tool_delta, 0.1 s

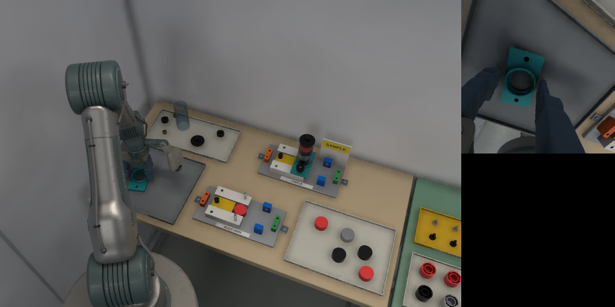R -296 1233 856, 7 100 -2, 99 -7 -15, 67. Base. Camera 1261, -2 79 61, 100 2 0

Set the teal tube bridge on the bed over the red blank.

R500499506 B500500500
